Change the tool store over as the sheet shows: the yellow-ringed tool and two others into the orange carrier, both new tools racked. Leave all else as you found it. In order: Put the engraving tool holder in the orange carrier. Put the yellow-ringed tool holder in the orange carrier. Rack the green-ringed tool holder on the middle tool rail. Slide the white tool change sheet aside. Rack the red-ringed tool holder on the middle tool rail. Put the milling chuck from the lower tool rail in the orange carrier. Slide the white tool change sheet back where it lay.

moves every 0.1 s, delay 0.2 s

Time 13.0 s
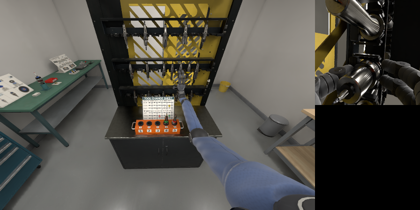C538 R553593495487406533503467406046t500466676i515534677m485534677e564640343

Ri500495500m500502500
Rt500501500i500498499m500498499
Rt500510498i500492498m500490498
Rt500520495i500486496m500483496
Rt500523492i500481494m500481494
Rt500523492m500482495
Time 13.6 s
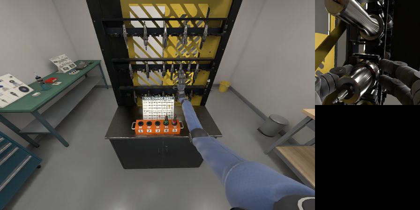C538 R553593495487406533503467406040t500467676i515529678m485530678e564640344

Rt500524492i500481494m500481495
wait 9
R499496494
R500495490501500500500
R501495486503500500500
R501494484505500499500
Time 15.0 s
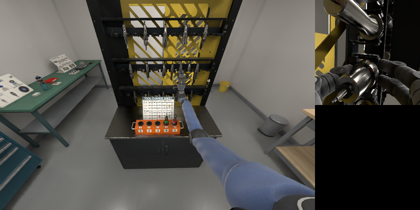C538 R553593494487407533503466406038t500466677i515526677m485527677e564641343

R501493482506500500500t500527491i500488496m500488496
R501492480506500500500i500491497m500490496
R500491477505500500500
R501491474504500500500m500497499
R501491473
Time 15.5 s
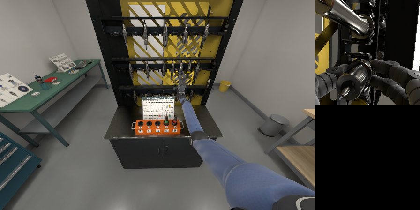C539 R554593488487405527503472404033t500458678i515514674m485513673e565643338

R501492470t500541489
R500495467
R500497467
R499495495500500500500
hold
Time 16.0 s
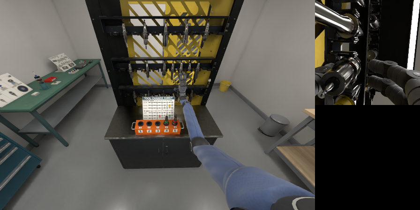C539 R555593480487404525503474403056t500432677i515511673m485511673e565650330

hold
R495491488
hold
R495492487
R493491473503497501500
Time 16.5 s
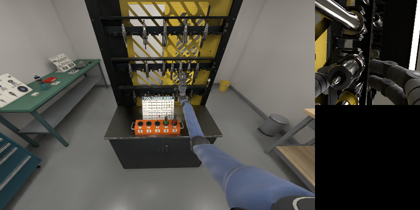C539 R555593483487405527501472404045t500443678i515510673m485511673e564649332

R491490457504496501500
R491492450504495501500
R498494494500500500500
hold
Rt500554491i500501501m500501501
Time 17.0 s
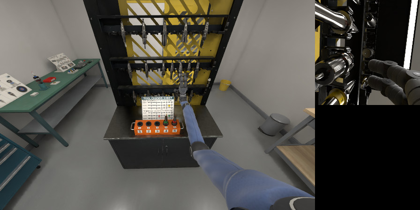C539 R554594473488404525500474403065t500423675i515510673m485511673e562655323

Rt500542492i500503501m500503501
Rt500535493i500504501m500504501
Rt500536493i500503501m500502501
Rt500522495i500498500m500498500
Rt500510498i500493499m500493499
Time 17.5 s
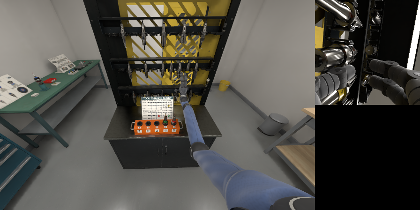C538 R554591478488405529497472404014t500477673i515513673m485514674e563656327

R506506508t500508499i500491498m500491498
Rt500507498i500491498m500491498
Rt500507498i500492498m500492498
Rt500506499i500493499m500494499
Rt500501502i500498501m500498501
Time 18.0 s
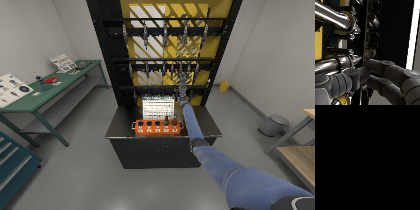C538 R555593481488404527501473404000t500493669i515506673m485506673e564652333

Rt500496503i500501502m500502502
Rt500492504i500504503m500504503
Rt500492504i500504503m500505503
Rt500497502i500501501m500502501
Rt500509497i500493498m500493498
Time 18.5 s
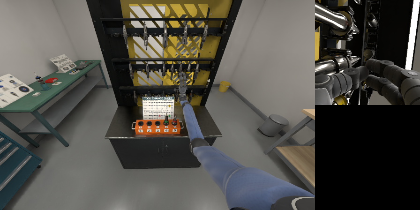C538 R555592481487404526501473404000t500489673i515507676m485508676e565652333

Rt500518491i500485493m500485493
Rt500518491i500485493m500485493
Rt500513494i500489495m500489495
Rt500508497i500493497m500493498
R493498495496498500500t500500499i500501499m500501500
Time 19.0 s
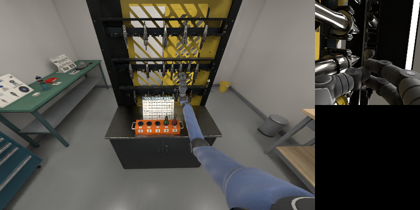C538 R555592481487404526501473404000t500494672i515503675m485504674e565652333

R487499491490495500500t500481503i500517503m500517503
R483500489486493499500t500471504i500534503m500534503
R483499490485493499500t500466504m500531503
R482500494484493499500i500524501m500523501
R482501498484492500500t500489501i500510500
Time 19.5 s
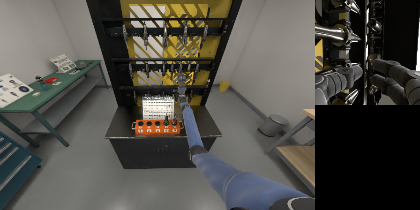C538 R550592479484409539507459409028t500474676i515525678m485525678e562660324

R488501500489495500500t500497500
hold
hold
hold
hold
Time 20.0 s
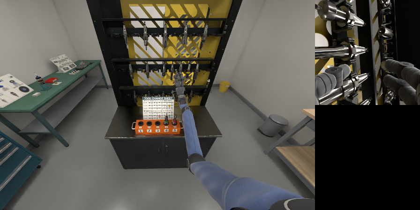C538 R544593479480418554515443419060t500458677i515540678m485540678e559668315

hold
hold
hold
R499497498
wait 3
R499499511503500501500
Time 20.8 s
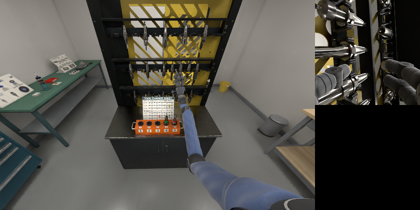C538 R544593479480418554515443419060t500458677i515540678m485541678e559668315

R499500524506501503500
R500500529507501504500
R501500526507502503500
R506497519509505501500
R510495513510507500500
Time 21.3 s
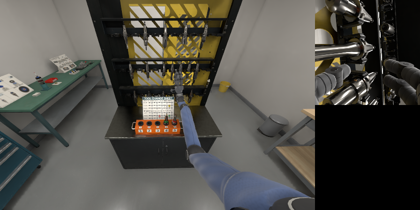C538 R545594488484413547516451415060t500458677i515540678m485541678e558659325

R514496508509507499500
R514496506507506497500t500504500i500497500m500496500
R512496504505504497500t500504499i500496499m500496499
R509494503503503498500t500503500i500497500m500496500
R504496501t500505499i500496499m500496499
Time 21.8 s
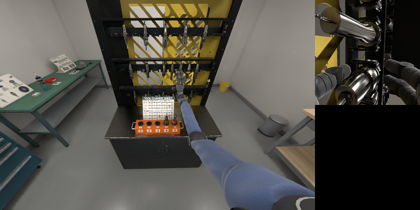C538 R551593494487407534505465407057t500460677i515539678m485539678e562644340

Rt500510499i500492499m500492499
Rt500500501i500500501m500500501
Rt500503501i500496501m500496501
Rt500498501i500496501m500501501
R499498498501500500500
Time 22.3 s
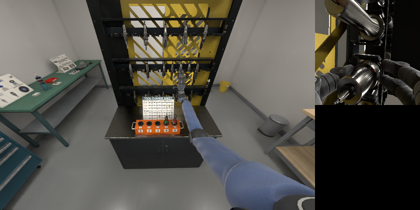C538 R553593495486407533503466406046t500466676i515533678m485534678e564640343

Ri500498500
Rt500510498i500493498m500491498
Rt500519495i500486496m500484496
Rt500525491i500481493m500479494
Rt500525491i500482494m500483495
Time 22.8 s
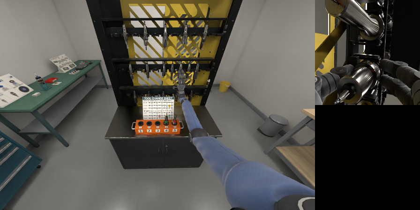C538 R553593495487406532503467406041t500467677i515530678m485532678e564640344

Rt500526491i500481494m500482495
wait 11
R499497498
hold
hold
R499494493501500500500
R499492488503500500500
R500490486505500500500
R499489485507500500500
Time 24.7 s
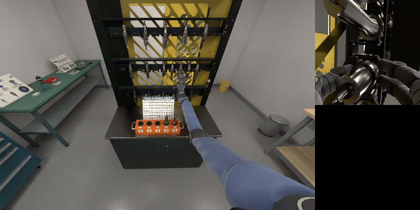C538 R553593494487406532503467406039t500465677i515526677m485527677e564641342

R499488484508500500500
R499487483508500500500t500534489i500491497
hold
hold
hold
